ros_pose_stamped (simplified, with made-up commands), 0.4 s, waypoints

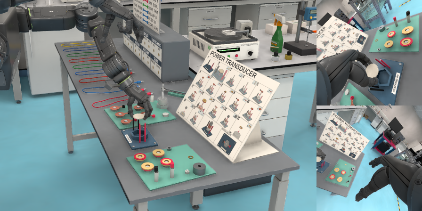R 463 -331 460, 0 0 -100, 100 0 0, 81, tips 13 -11 103, 20 89 104, 5 90 105, -8 34 56, -18 32 50. L 548 -75 99, 1 -1 -100, -89 45 -1, 38, tips 13 -14 104, 20 -64 105, 5 -64 105, -9 -35 47, -18 -35 43. Base. Camera 359 -1416 753, 17 89 -41, 98 -18 2
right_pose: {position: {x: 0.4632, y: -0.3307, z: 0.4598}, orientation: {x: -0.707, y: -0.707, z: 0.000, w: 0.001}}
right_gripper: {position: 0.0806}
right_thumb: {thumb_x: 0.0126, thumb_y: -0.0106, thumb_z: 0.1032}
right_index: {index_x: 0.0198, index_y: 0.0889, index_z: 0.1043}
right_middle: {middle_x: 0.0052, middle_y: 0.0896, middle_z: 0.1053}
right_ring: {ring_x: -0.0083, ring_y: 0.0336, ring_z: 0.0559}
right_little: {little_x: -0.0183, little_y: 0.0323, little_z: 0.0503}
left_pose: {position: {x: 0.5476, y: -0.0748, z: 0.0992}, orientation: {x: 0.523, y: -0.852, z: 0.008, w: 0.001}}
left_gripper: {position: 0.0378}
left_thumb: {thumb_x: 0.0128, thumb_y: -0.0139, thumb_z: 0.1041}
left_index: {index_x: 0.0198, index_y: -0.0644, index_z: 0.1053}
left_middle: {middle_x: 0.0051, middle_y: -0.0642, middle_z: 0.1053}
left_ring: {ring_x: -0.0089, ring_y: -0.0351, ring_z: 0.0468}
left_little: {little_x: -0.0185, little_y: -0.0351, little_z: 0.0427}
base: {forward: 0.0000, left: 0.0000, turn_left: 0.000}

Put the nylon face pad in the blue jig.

right_pose: {position: {x: 0.4635, y: -0.3304, z: 0.4597}, orientation: {x: -0.707, y: -0.707, z: 0.000, w: 0.001}}
right_thumb: {thumb_x: 0.0125, thumb_y: -0.0103, thumb_z: 0.1033}
right_index: {index_x: 0.0199, index_y: 0.0890, index_z: 0.1043}
right_middle: {middle_x: 0.0048, middle_y: 0.0896, middle_z: 0.1053}
right_ring: {ring_x: -0.0084, ring_y: 0.0339, ring_z: 0.0557}
right_little: {little_x: -0.0177, little_y: 0.0327, little_z: 0.0512}
left_pose: {position: {x: 0.5470, y: -0.0746, z: 0.0437}, orientation: {x: 0.523, y: -0.852, z: 0.007, w: -0.002}}
left_gripper: {position: 0.0234}
left_thumb: {thumb_x: 0.0138, thumb_y: -0.0248, thumb_z: 0.1024}
left_index: {index_x: 0.0192, index_y: -0.0576, index_z: 0.1044}
left_middle: {middle_x: 0.0051, middle_y: -0.0580, middle_z: 0.1040}
left_ring: {ring_x: -0.0081, ring_y: -0.0344, ring_z: 0.0474}
left_little: {little_x: -0.0181, little_y: -0.0351, little_z: 0.0426}
